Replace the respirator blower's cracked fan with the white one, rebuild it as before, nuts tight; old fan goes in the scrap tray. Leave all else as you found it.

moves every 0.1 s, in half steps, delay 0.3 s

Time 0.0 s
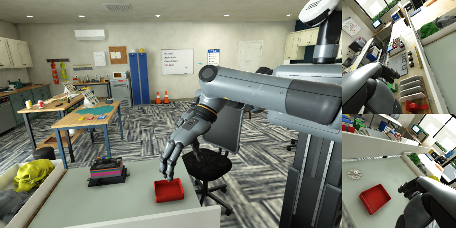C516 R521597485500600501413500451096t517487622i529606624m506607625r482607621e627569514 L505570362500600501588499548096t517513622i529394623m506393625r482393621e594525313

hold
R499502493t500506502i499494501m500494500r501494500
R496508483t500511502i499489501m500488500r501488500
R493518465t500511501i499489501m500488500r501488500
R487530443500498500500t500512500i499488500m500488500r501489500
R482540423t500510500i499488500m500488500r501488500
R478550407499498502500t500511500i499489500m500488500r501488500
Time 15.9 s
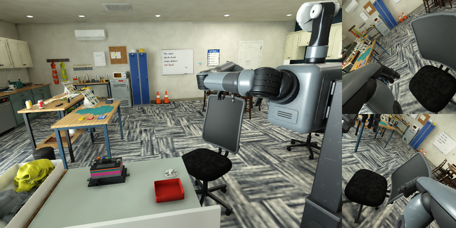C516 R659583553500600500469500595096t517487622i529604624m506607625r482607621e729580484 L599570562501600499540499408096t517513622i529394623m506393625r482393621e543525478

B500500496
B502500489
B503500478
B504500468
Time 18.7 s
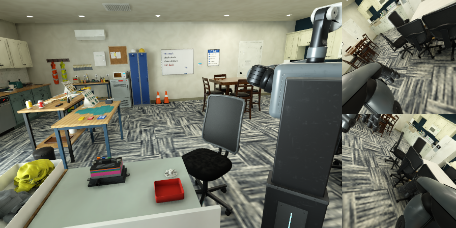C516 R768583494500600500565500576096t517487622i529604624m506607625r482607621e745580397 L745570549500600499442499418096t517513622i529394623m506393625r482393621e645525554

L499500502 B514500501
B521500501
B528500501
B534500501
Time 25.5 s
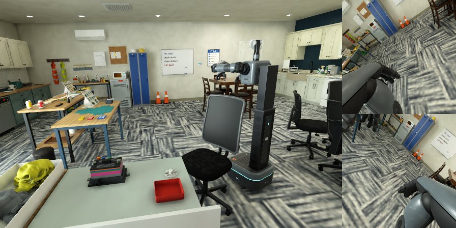C516 R734583883500600500456500590096t517487622i529604624m506607625r482607621e814580824 L674570883501600499552499414096t517513622i529394623m506393625r482393621e630525792

L503498499 B542502531
B539502528
B534501524
B530501520
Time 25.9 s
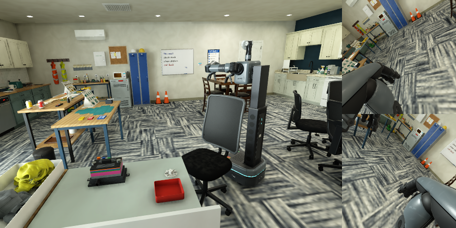C516 R701583901500600500444500583096t517487622i529604624m506607625r482607621e785580856 L641570893501600500563499423096t517513622i529394623m506393625r482393621e609525796

R503498497 B526501517
R506498496 L505498498 B522501514
R505498498 L505498498 B518500510
B514500508
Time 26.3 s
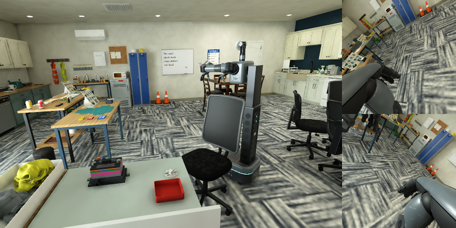C516 R680583909500600500437500578096t517487622i529604624m506607625r482607621e769580871 L621570896501600500570499428096t517513622i529394623m506393625r482393621e598525797

L503498499 B510500507
hold
hold
hold
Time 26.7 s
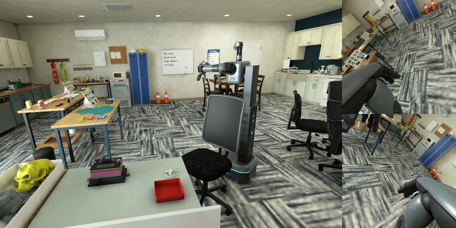C516 R671583913500600500435500576096t517487622i529604624m506607625r482607621e763580876 L613570898501600500572499430096t517513622i529394623m506393625r482393621e594525799

hold
hold
hold
hold
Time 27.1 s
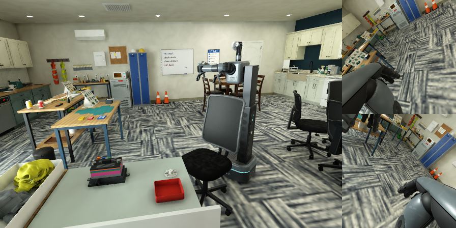C516 R670582913500600500434500575096t517487622i529604624m506607625r482607621e762580877 L612570898501600500572499431096t517513622i529394623m506393625r482393621e593525799

hold
hold
hold
hold
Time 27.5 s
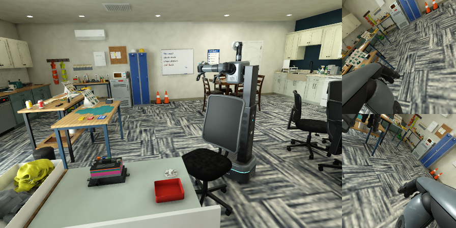C516 R670583914500600500434500575096t517487622i529604624m506607625r482607621e762580877 L611570898501600500572499431096t517513622i529394623m506393625r482393621e593525799

B501500501
B505500503
B510500507
B516500510
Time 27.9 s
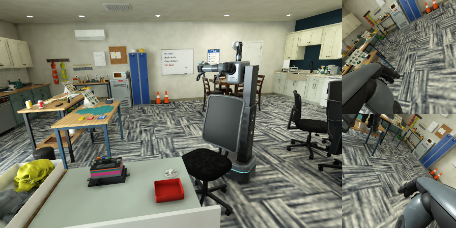C516 R670582913500600500434500575096t517487622i529604624m506607625r482607621e761580877 L612570898501600500572499431096t517513622i529394623m506393625r482393621e593525799

B522500514
B528500517
B533500520
L496502500 B538501523
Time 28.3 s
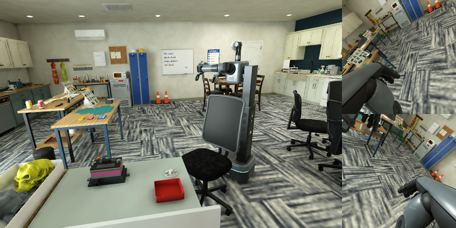C516 R664582915500600500432500574096t517487622i529604624m506607625r482607621e756580881 L606570898501600500574500433096t517513622i529394623m506393625r482393621e589525799

B542501528
B547501531
B551501533
R496500500 B555502537
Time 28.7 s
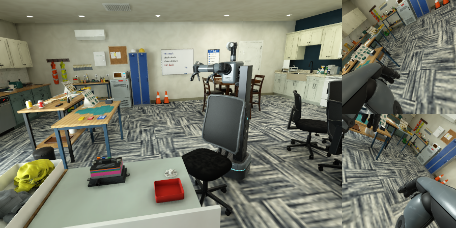C516 R645582921500600500428500569096t517487622i529604624m506607625r482607621e739580894 L588570901501600500578499438096t517513622i529394623m506393625r482393621e578525800

B558502541
B561502542
B563502543
R499500497 B565503546
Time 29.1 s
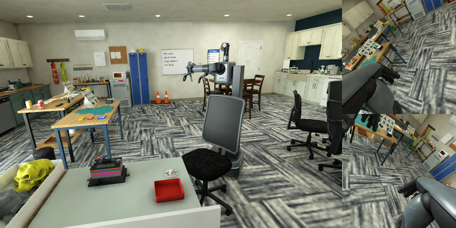C516 R609582929500600500420500560096t517487622i529604624m506607625r482607621e701580915 L555570902501600500585499448096t517513622i529394623m506393625r482393621e555525801

B567503547
R497500497 B569503546
L497500497 B569503546
R498500499 B569503548
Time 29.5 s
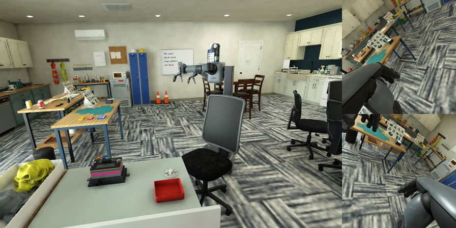C516 R573582932500600500413500550096t517487622i529604624m506607625r482607621e672580928 L523570899501600500591499458096t517513622i529394623m506393625r482393621e538525799

B569503547
B569503546
B567503546
B565503544
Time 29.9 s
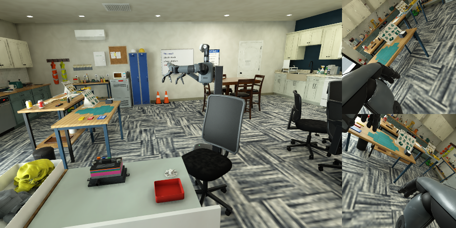C516 R523583930500600500406500535096t517487622i529604624m506607625r482607621e616580943 L480570889501600500596499474096t517513622i529394623m506393625r482393621e508525791

B563503542
B561503540
B558503539
B554502536
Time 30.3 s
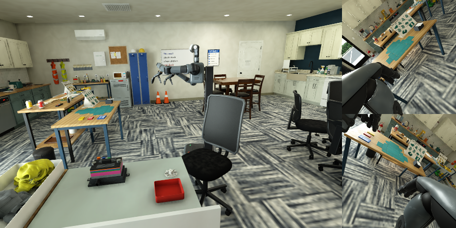C516 R482583921500600500402500521096t517487622i529604624m506607625r482607621e572580947 L444570874501600500599499488096t517513622i529394623m506393625r482393621e486525782

B550502532
B546502530
L504498502 B541502528
R504498500 B537501523
